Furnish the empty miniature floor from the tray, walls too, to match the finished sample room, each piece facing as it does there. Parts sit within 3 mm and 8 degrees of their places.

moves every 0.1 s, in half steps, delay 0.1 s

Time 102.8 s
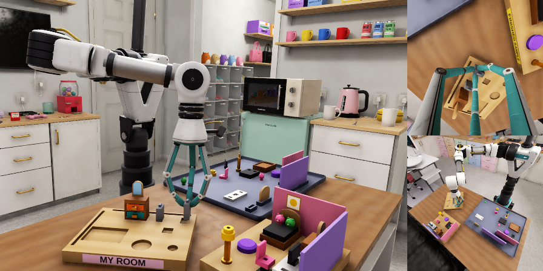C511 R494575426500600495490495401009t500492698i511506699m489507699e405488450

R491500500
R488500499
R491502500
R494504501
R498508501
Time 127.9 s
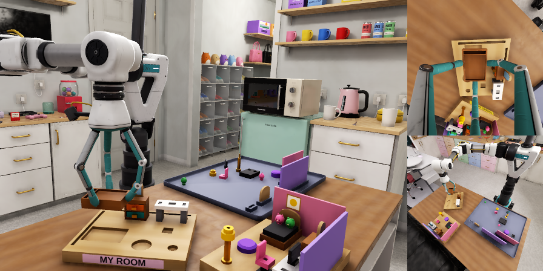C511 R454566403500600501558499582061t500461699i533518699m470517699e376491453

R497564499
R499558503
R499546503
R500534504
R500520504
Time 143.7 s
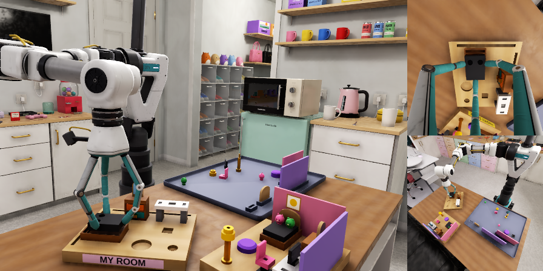C511 R454576403499600500556500583054t500466699i529517699m472517699e377493453

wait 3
R499498503
R496500502500502500500
R496502502
R497506504
R499510503
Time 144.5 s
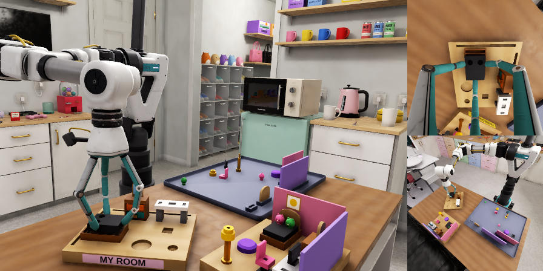C511 R453577403499600500557500582054t500466699i529517699m472516699e377493453

R499512503
R499510503
hold
hold
hold
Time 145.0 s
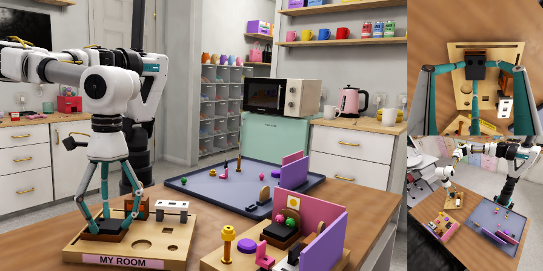C511 R453579403499600500557500582056t500465699i530517699m471517699e377494453

Rt500506499i492494498m505497499
Rt500502500i497498500m502499500
Rt500499500i501500500m499500500
Rt500499500i501501500m499501500
Rt500498500i502501500m498501500
Rt500498500i502501500m498501500
Rt500495500i504502500m496502500
Rt500496500m496502500
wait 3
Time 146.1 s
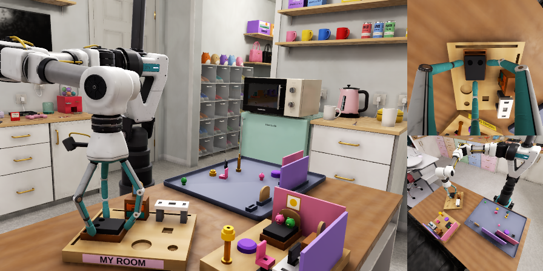C511 R453579403499600500557500582067t500460699i534520699m466520699e377494453

R499490503
R499480503
R499460503
R503440505m499501500
R509424513500498500500
R521416527
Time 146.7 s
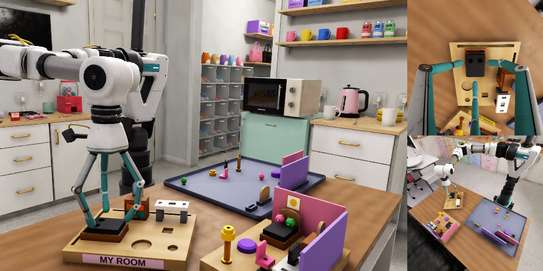C511 R454572403499600500557500582067t500460699i534520699m465520699e376492454

R542412550500494500500
R563416571500492500500e524474494
R581428588500490500500e536474492
R589446600500490500500e543478491
R592464605500492500500e553484490
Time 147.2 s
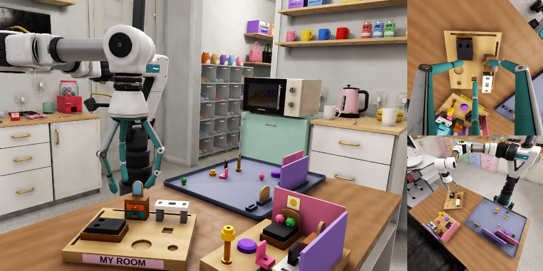C511 R466557416500600500553500585067t500460699i534520699m465520699e381487452

R593480607500492500500e556486491
R595492606502490499500
R595496606502490499500
R596498608502490499500
R596498608500490500500
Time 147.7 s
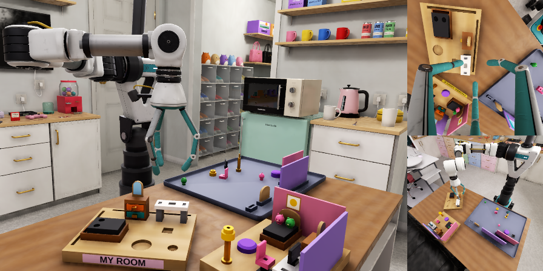C511 R486555438500600500547500588067t500460699i534520699m465520699e394485450

R596498608500490500500e585492498
R594498609500490500500e591490501
R593498607502492499500e589486505
R593496607502492499500
R595496606501490497500
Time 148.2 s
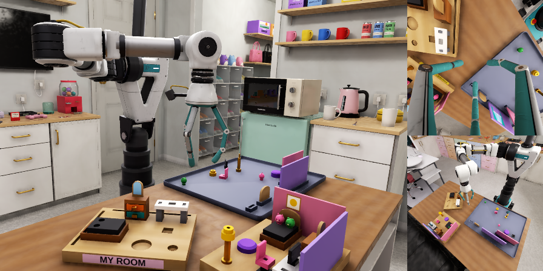C511 R503555456499600500542500591067t500460699i534520699m465520699e412483451

R596496608499490498500
R596498608499490498500
R596498608500490500500e605498528
R595498606502490499500e606494534
R595498606502490499500
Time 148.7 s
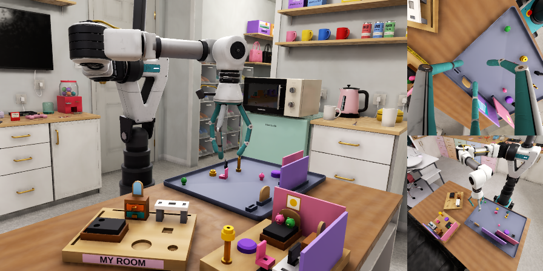C511 R522555476500600500535500594067t500460699i534520699m465520699e433482455

R595498606500490500500
R594498609499490498500
R594498609499492498500e605500557
R594498609501492497500e601502562
R595496606501490497500e600500569
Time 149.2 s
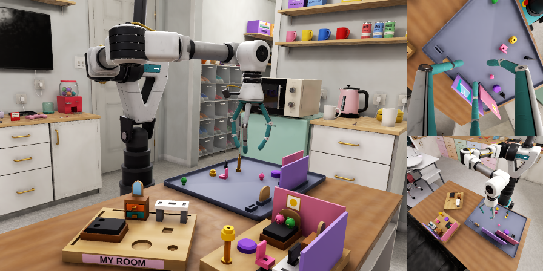C511 R543555498500600500529500596067t500460699i534520699m465520699e455481465

R595498606502490499500e600502578
R595498606500490500500
R593502607499490498500
R592516605499490498500
R587532599499492498500
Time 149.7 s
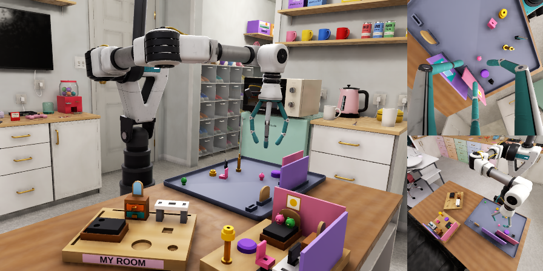C511 R560556516500600500523500597067t500460699i534520699m465520699e475482482

R574554583499492498500e567534584
R557568565499492498500
R536578542
R518580525
R507576512
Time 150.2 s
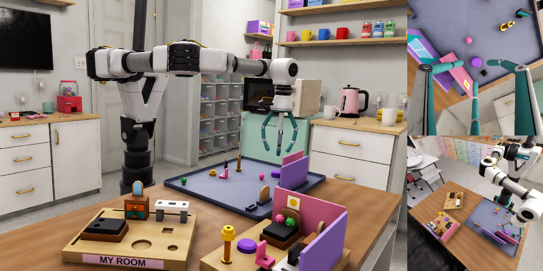C511 R571569528500600500519500598067t500460699i534520699m465520699e485490495

R501568506
R500554504
R499542503
R499526503
hold
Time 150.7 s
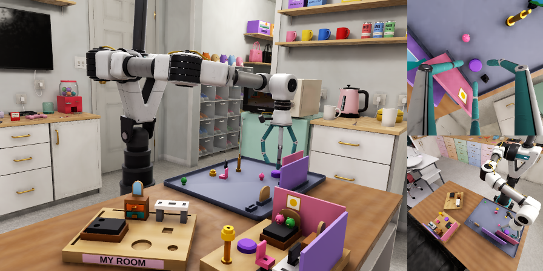C511 R572579529500600500518500598067t500460699i534520699m465520699e486496496

hold
hold
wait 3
R499504503t500505500i496498500m504498500e503498505
R499510503
R499522503i496498500
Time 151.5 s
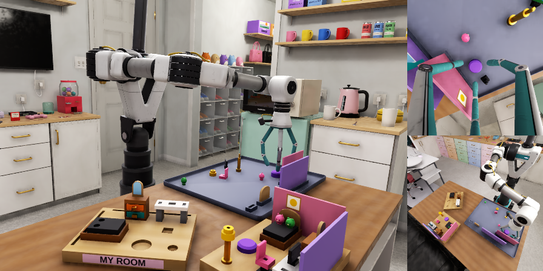C511 R572581529501600500518500598063t500462699i533519699m467520699e486496496

R499532503t500504500i496498500m503498500
R499532503501500502500t500501500i499499500m500499500
R501524502t500505499i494496499m506496499
Rt500501500i499499500m501499500
Rt500502500i498499500m502499500
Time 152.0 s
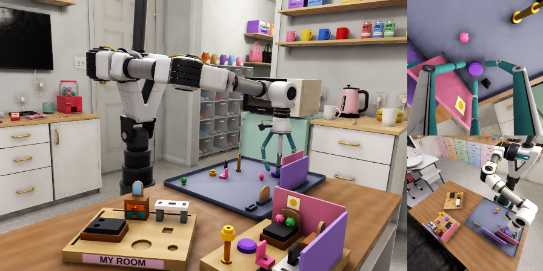C511 R572586529500600501518499598051t500468699i527516699m472516698e486499497

Rt500499501i502501501m499501501
Rm500500501
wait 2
Rt500506500i495497500m504498500
Rt500511500i491495500m509495500
Rt500504499i495497499m505497499
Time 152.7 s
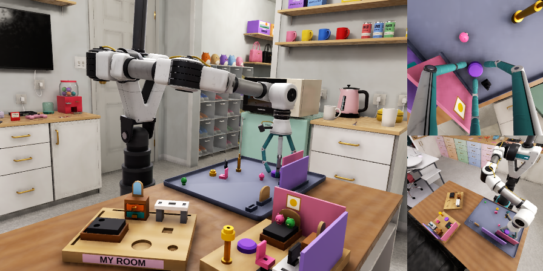C511 R572586529500600501518499598042t500473700i524514700m476514700e486499497

Rt500501500i499499500m501499500
Rt500503499i497498499m503498499
Rt500509499i491495498m508495498
Rt500510498i488493497m512493497
hold
R499494503
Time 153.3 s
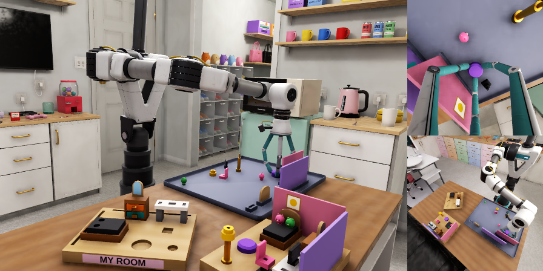C511 R572586529500600501518499598035t500477699i521512699m479512699e486499497

R499488503
R499472503
R498452501
R494434494
R485420481e488456477
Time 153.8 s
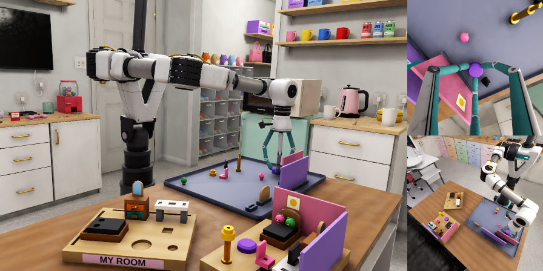C511 R572581529500600501518499598035t500477699i521512699m479512699e486497496

R469414460500502500500e471450454
R450412436e453448432
R435422412500504500500e432456414
R423438398e423464410
R418458392500504500500
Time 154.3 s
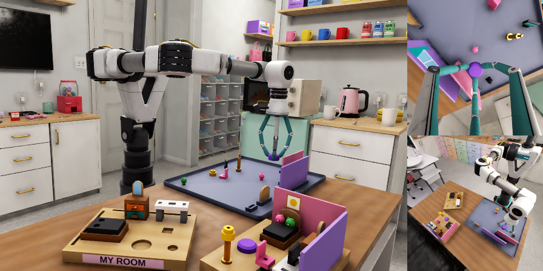C511 R562565516500600501520499598035t500477699i521512699m479512699e476487483

R416474389
R416488389499504503500
R418494388499504503500e410498428
R418498389e408498433
R417498390498504501500e406498439
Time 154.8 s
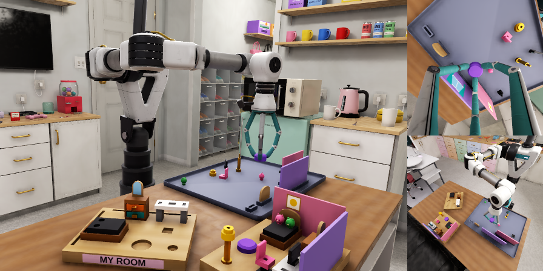C511 R546563493500600501522499598035t500477699i521512699m479512699e457485467

R417498390e405500444
R417496390498504501500e403500450
R416498389
R418498388501504502500
R418498388501504502500
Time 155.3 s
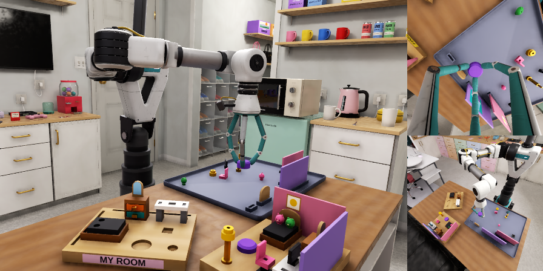C511 R530563471500600500524500597035t500477699i521512699m479512699e438485457

R418498389e409506469
R417498390498504501500e409504474
R416496389e414502478
R416496389498504501500e418504482
R416498389498504501500e424508486
